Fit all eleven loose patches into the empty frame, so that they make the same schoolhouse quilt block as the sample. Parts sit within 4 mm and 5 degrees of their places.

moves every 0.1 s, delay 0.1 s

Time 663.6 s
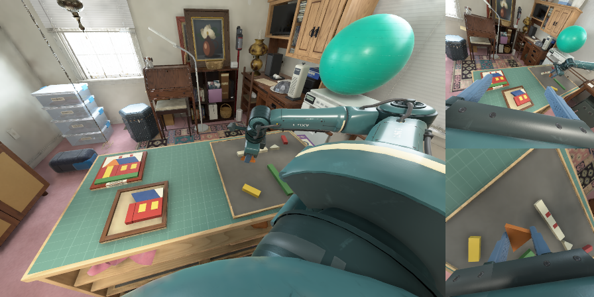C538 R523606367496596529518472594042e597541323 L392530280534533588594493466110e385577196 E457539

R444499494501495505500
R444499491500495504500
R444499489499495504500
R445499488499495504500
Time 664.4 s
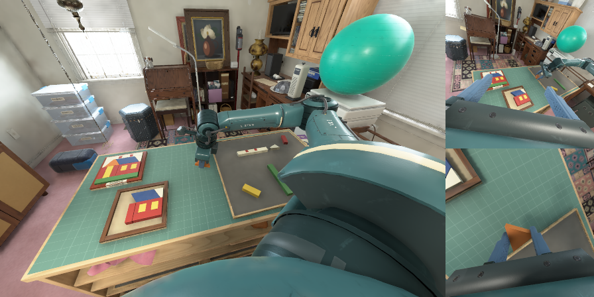C538 R477605358481595527507474596042e565546345 L392530280534533588594493466110e385577196 E457539

R447499478498494502500
R449499477497494501500
R450502475495494499500
R451502474494494497500
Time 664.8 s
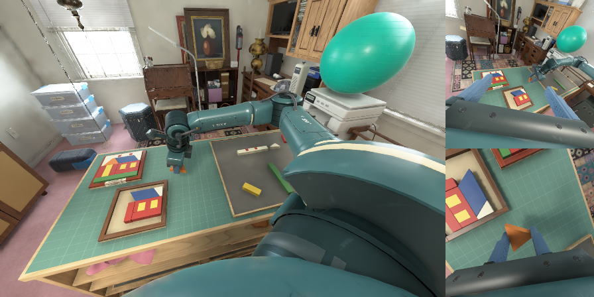C538 R455603349478595521500478598042e544545349 L392528280534533588594493466110e385575196 E457539

R451503473493493494500
R452504473492493491500
R454505473492493490500
R454506473493493489500
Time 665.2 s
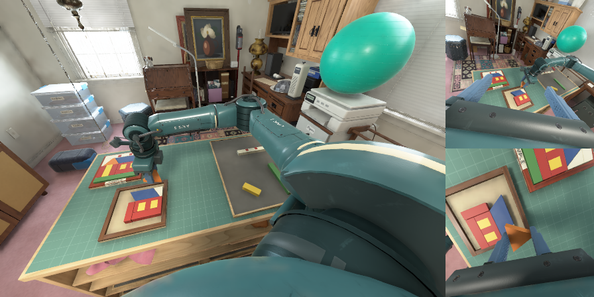C538 R433605337489599507487491599042e513547345 L392528280534533588594493466110e385575196 E457539

R457508475494493490500
R461511478496493493500
R470514484498495496500
R479515490499496498500
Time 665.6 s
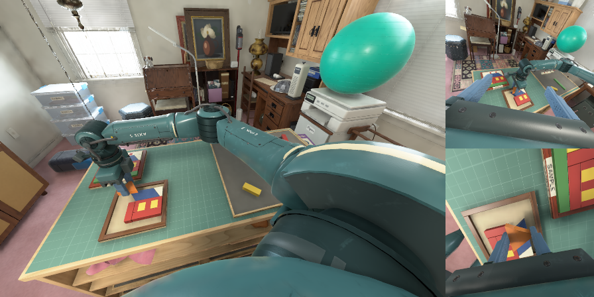C538 R418609328499600500478499598042e495548336 L392528280534533588594493466110e385575196 E457539

R488513496
R496510499
R500507500
hold
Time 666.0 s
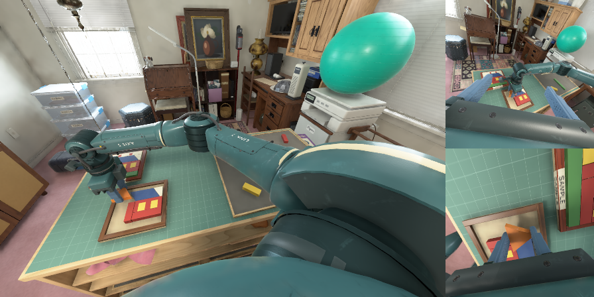C538 R413614326501600500476500597042e488551330 L392528280534533588594493466110e385575196 E457539

R500501501
hold
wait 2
R500502501501500500500
R500505502501501500500
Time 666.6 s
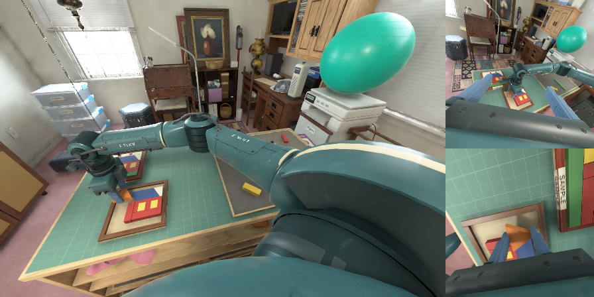C538 R413614326500600500476500597042e488552330 L392528280534533588594493466110e385575196 E457539

R499507501
R499508500
R500507500
R501505500
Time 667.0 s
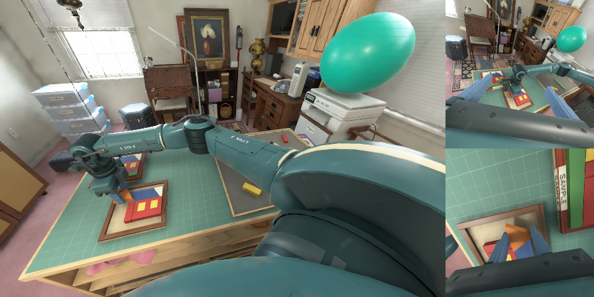C538 R413617327500600501477499597042e488553330 L392528280534533588594493466110e385575196 E457539

R501505500
R500507500
R500506500
R500504500
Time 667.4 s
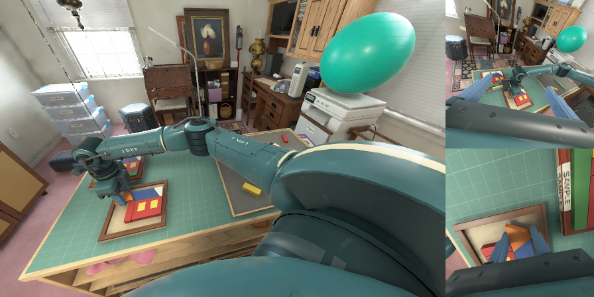C538 R413619327500600501476499597042e488554330 L392528280534533588594493466110e385575196 E457539

R502502500
R503501500
hold
R501500499
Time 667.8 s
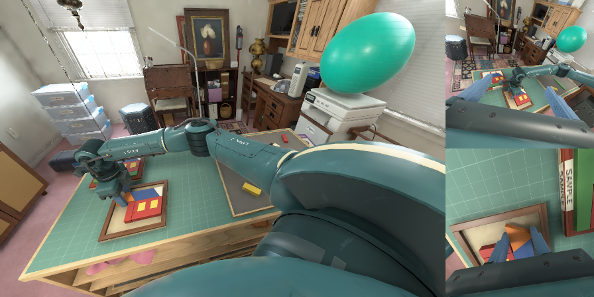C538 R414621327500600501476499597042e488555330 L392528280534533588594493466110e385575196 E457539

hold
hold
R500500501500500500510
R500500501500500500504
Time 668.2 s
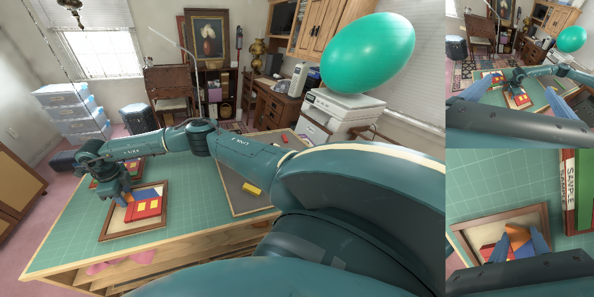C538 R414621326500600501476499597042e488555330 L392528280534533588594493466110e385575196 E457539

R500498500
R501490500
R503479501
R515469508501503501500
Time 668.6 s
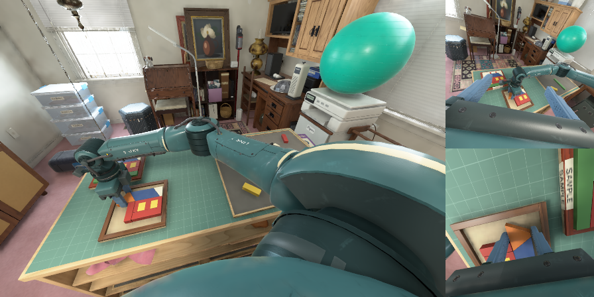C538 R414619327500600501476499597046e489554331 L392528280534533588594493466110e385575196 E457539

R530466516501507502503
R542471523502509504500
R547480526503510506500
R549489528504511508500
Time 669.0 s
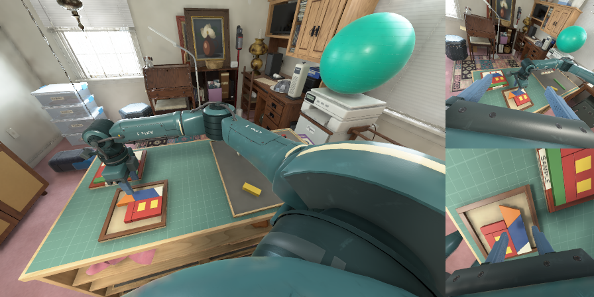C538 R425606332497600503484496599049e501547340 L392528280534533588594493466110e385576196 E457539

R549493529506511510500
R550496529507511510500
R551497529507511509500
R551498529506512507500
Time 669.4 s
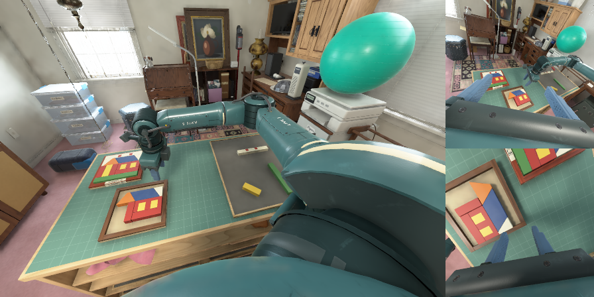C538 R446603344485598513501487599049e529546349 L392528280534533588594493466110e385576196 E457539

R551499529506512505500
R552500528505511503500
R552500528504511501500
R553500528502511499500
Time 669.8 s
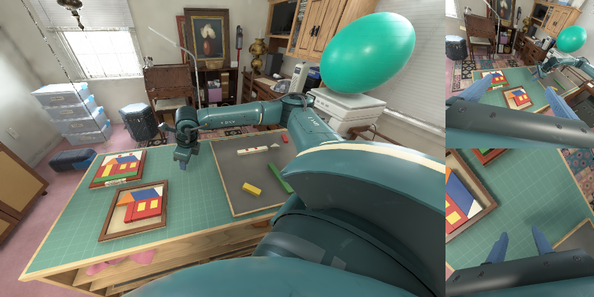C538 R467602356479595524519480596049e554546348 L392528280534533588594493466110e385575196 E457539

R553500527501511498500
R553500527500512498500
R554500527501512498500
R553500527501511498500
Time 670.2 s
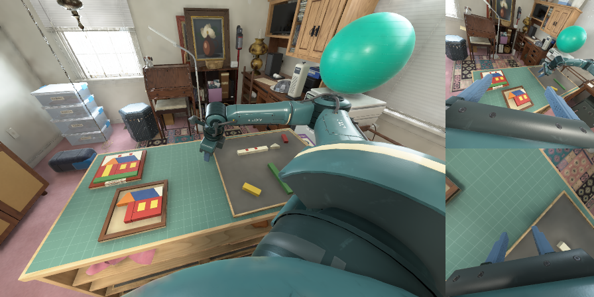C538 R489602367485595529534478591049e572545342 L392528280534533588594493466110e385575196 E457539

R553500527500511498500
R554500527498512498500
R554501526496512498500
R554501525493511498500
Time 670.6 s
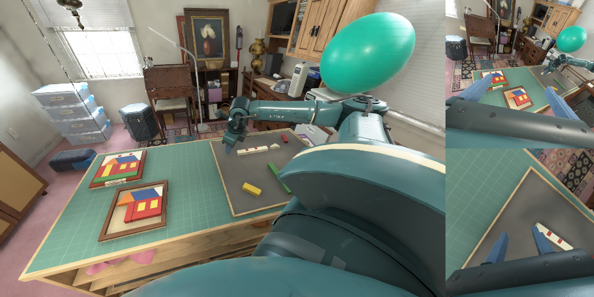C538 R512602378492595530548477585049e586543334 L392528280534533588594493466110e385575196 E457539

R553502524491511498500
R553503523489511498500
R552503523488511499500
R552504524488511500500
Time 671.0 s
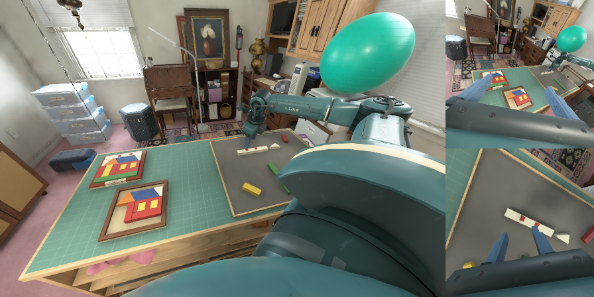C538 R534603388499598519561486578049e591542329 L392528280534533588594493466110e385575196 E457539

R551506523489511500500
R547510522492510500500
R543512520494509500500
R534514516497507500500
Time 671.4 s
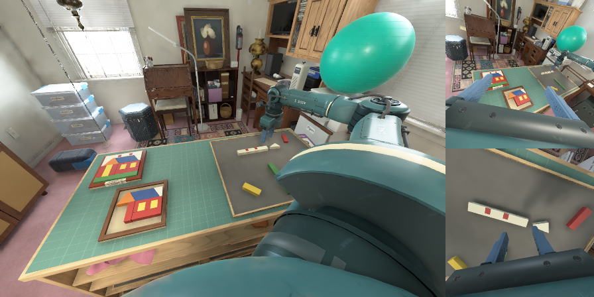C538 R555606398500600503572498569049e590542330 L392528280534533588594493466110e385575196 E457539

R524515512499505500500
R513514507500503500500
R505511503
R501506500
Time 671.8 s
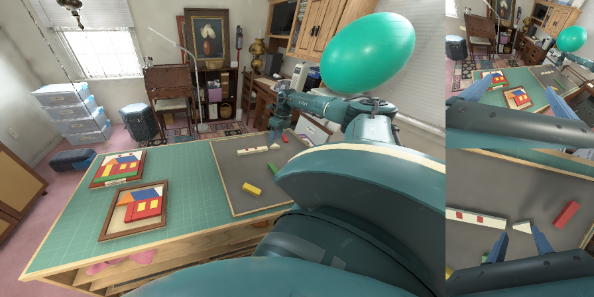C538 R566611403499600500578501563049e587544332 L392528280534533588594493466110e385575196 E457539

R500503500
hold
hold
hold
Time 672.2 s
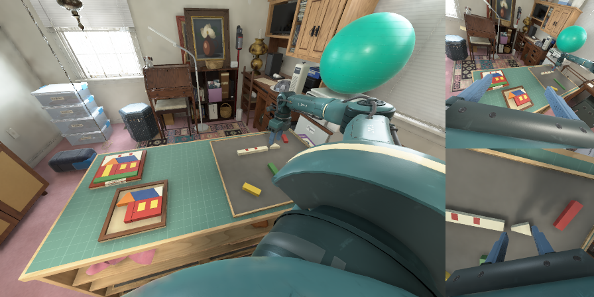C538 R566613403500600500578500563049e587544332 L392528280534533588594493466110e385575196 E457539

R500507502500500499500
R499514503
R499517503500500499500
R500515501
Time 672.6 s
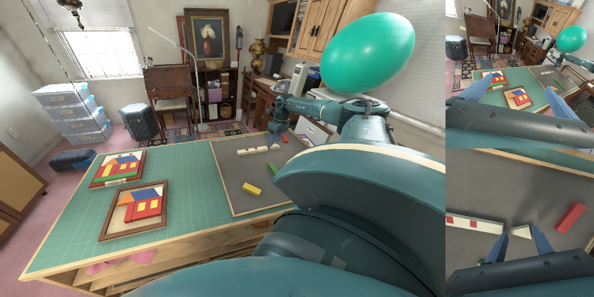C538 R566617404501600500578500563049e586545333 L392528280534533588594493466110e385575196 E457539

R500510500
R500506500
hold
hold
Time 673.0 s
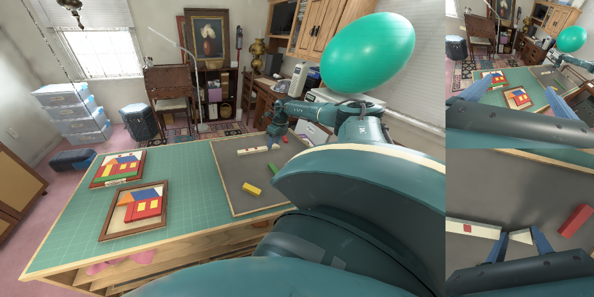C538 R566621404501600500578499563049e585546334 L392528280534533588594493466110e385575196 E457539

hold
R499500500500500500486
hold
hold
hold
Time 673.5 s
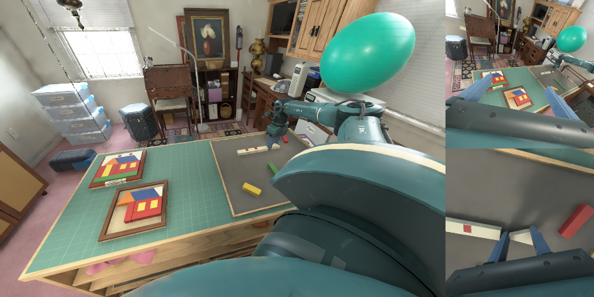C538 R566621404501600500578499563043e585546334 L392528280534533588594493466110e385575196 E457539

hold
hold
R500490500500500500490
R498480498
R486470492501497500500
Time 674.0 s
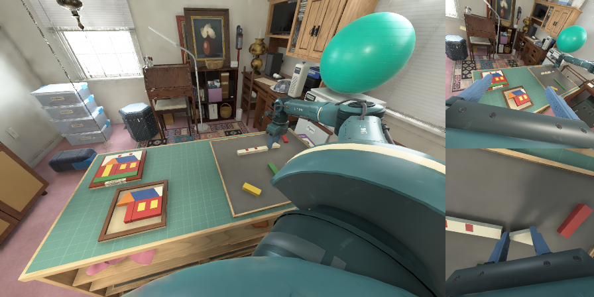C539 R566618404501600500578499563042e585546334 L392528280534533588594493466110e385575196 E457539

R471468485502494499500
R458473480504492499500
R453482478506491500500
R451490477508490500500
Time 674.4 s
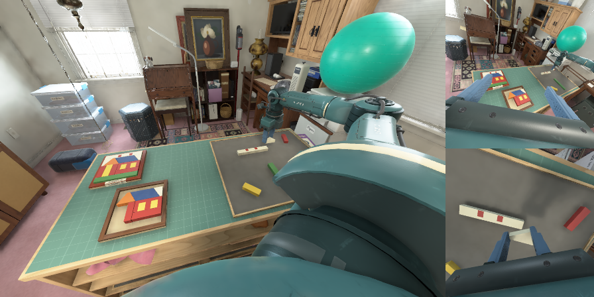C538 R553607398502600505572495569042e589543331 L392528280534533588594493466110e385575196 E457539

R449494477510489500500
R448497477510489501500
R448498477510489502500
R447499477510490503500
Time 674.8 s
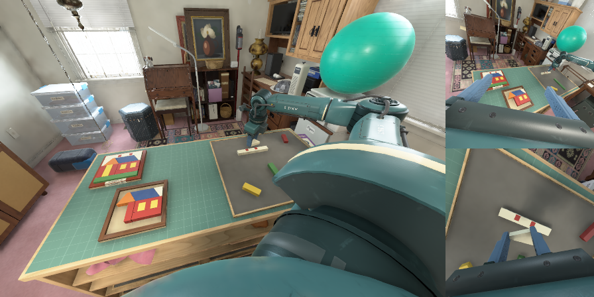C538 R532604388499598519560485578042e590542330 L392528280534533588594493466110e385575196 E457539

R447499477509490503500
R447499476507489503500
R448500475504489502500e479506516
R448501474502489502500e473505518
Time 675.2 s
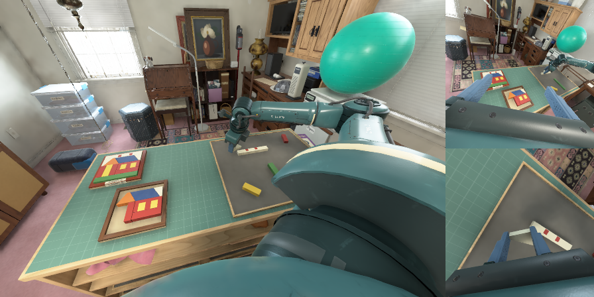C538 R509604378492595530548477585042e585544334 L392528280534533588594493466110e385575196 E457539

R448500475501489502500
R447500474499489502500
R447500474499490502500
R447500473499490502500
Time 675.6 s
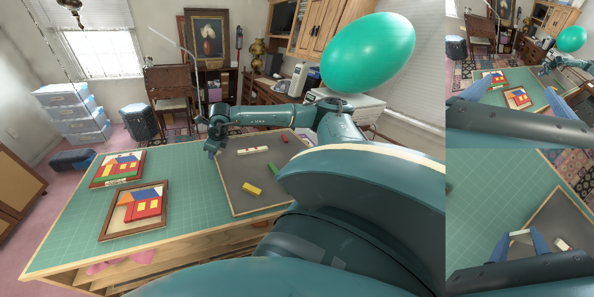C538 R487604368485594529535478591042e573547342 L392528280534533588594493466110e385575196 E457539

R448500473499489502500
R448500473498489501500
R449501473498489500500e453504509
R449501473497489499500e449502506
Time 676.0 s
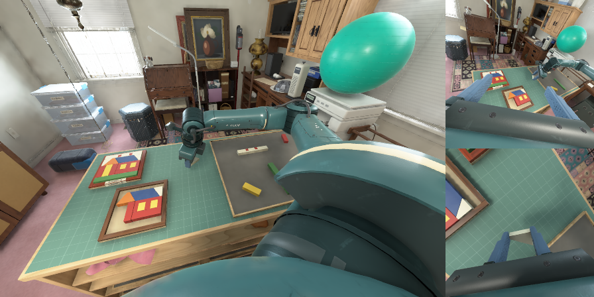C538 R463604355479595524519480596042e550551348 L392528280534533588594493466110e385575196 E457539

R449500472495489497500
R450501472494490495500
R450501472494490493500
R451501472494489491500
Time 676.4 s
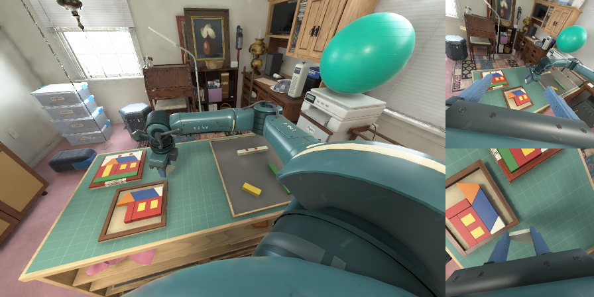C538 R444605345482597514505486599042e532552349 L392528280534533588594493466110e385576196 E457539

R451502471494489491500
R451503472494490491500
R452504473495490491500
R454506475497490493500
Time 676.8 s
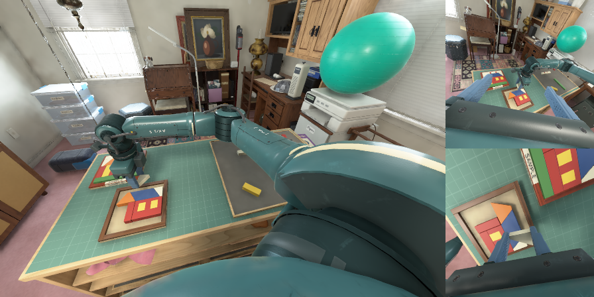C538 R424605333494600504489496599042e505552342 L392528280534533588594493466110e385576196 E457539

R458509477498491495500
R468511483499493498500
R477513488500495499500
R488513495
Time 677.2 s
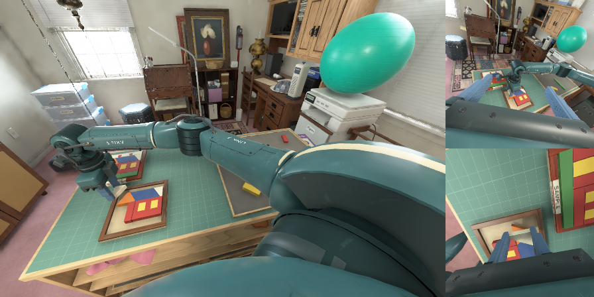C538 R408609325501600500477500597042e484551327 L392528280534533588594493466110e385575196 E457539

R495511499
R499507501500500501500
hold
hold
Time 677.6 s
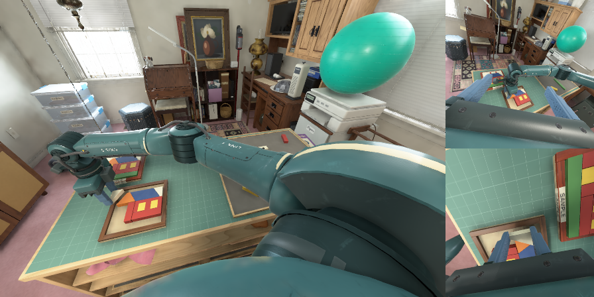C538 R406613324501600501475500597042e481553323 L392528280534533588594493466110e385576196 E457539

R500500500
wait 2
R500503501
R500507501
R500508500
R500507500
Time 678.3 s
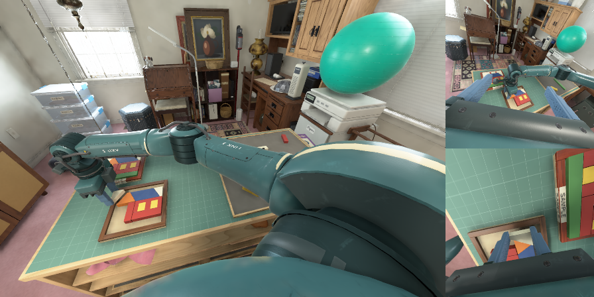C538 R406614324501600501476500597042e481554322 L392528280534533588594493466110e385576196 E457539

R501505500
R502505500
R502506500
R501507500
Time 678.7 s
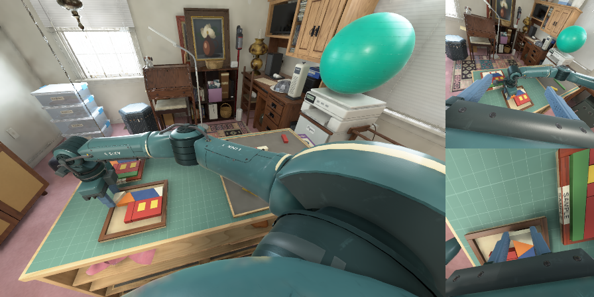C538 R406617324501600501475499597042e481555322 L392528280534533588594493466110e385576196 E457539

R500506500
R500504500
R500502501
hold
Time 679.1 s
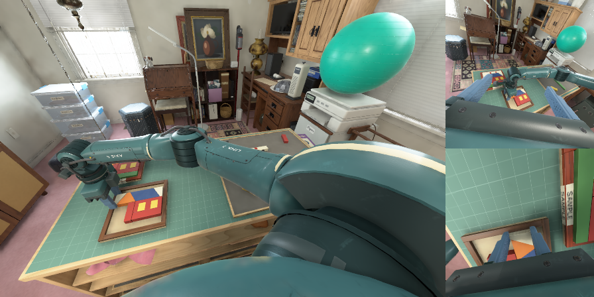C538 R406619324501600501476500597042e481556322 L392528280534533588594493466110e385576196 E457539

R499500501
hold
hold
hold
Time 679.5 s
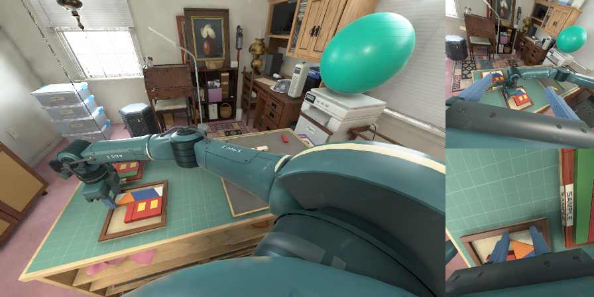C538 R406620324501600501475500597042e481556322 L392528280534533588594493466110e385576196 E457539

R500500501500501500510
R500500501500501500504
R500500500
hold
hold
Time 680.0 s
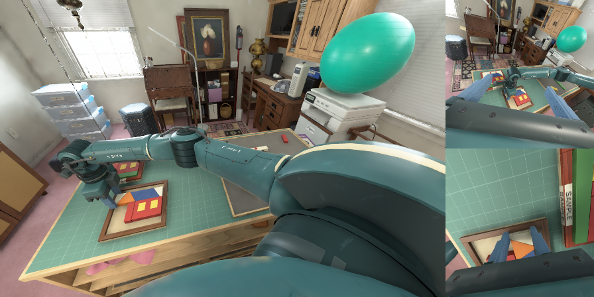C538 R406620325501600501476500597045e481556322 L392528280534533588594493466110e385576196 E457539

hold
R501499500
R501490500
R503479502
R515470509501504501500
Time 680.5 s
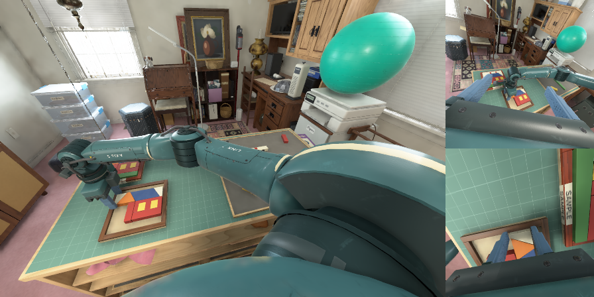C538 R407618325501600501476500597046e481556323 L392528280534533588594493466110e385576196 E457539

R531468517503509501491
R542474524504513503500
R547482527504515505500
R548489528505515507500
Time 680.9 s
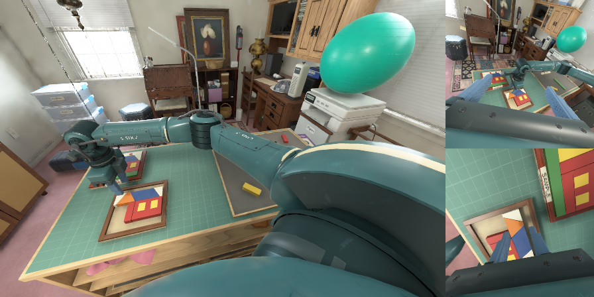C538 R417606331498600505487495599037e493551335 L392528280534533588594493466110e385576196 E457539

R549494529505515508500
R550497529505515509500
R550498529504515509500
R550499529504515509500
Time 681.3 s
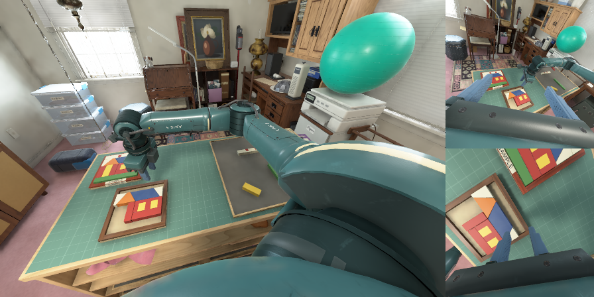C538 R440603344487598515513487598037e525550348 L392528280534533588594493466110e385576196 E457539

R550500528504515507500
R550500528503515506500
R550499528503514505500
R551500529502515504500
